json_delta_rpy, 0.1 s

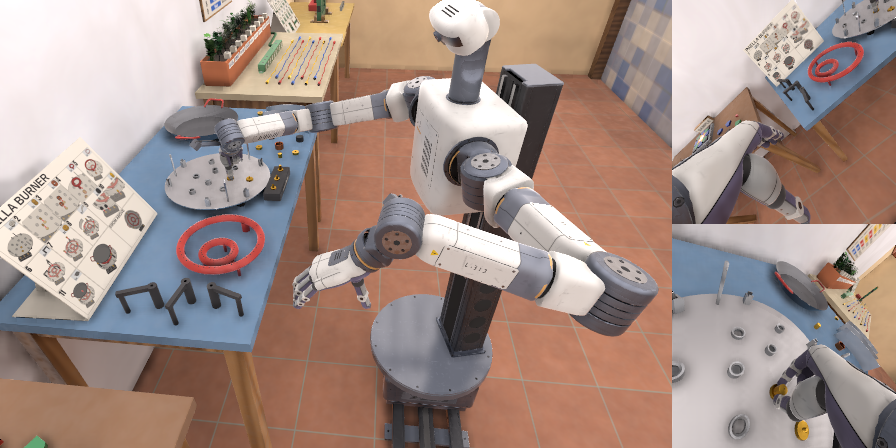R 673 -343 45, 1 0 -100, 18 -98 0, 2, tips 13 35 124, 17 59 125, 7 45 63, -10 43 56, -22 42 51. L 421 410 222, 0 0 -100, -94 34 0, 96, tips 15 12 123, 21 -106 124, 4 -106 125, -13 -107 122, -28 -104 102. Base. Camera 489 931 819, -11 -77 -63, -99 14 -1

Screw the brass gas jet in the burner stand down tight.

{"right": {"grip": 0.00, "thumb": {"thumb_x": -6.3, "thumb_y": -15.0, "thumb_z": 6.4}, "index": {"index_x": -1.7, "index_y": 11.2, "index_z": 4.5}}}
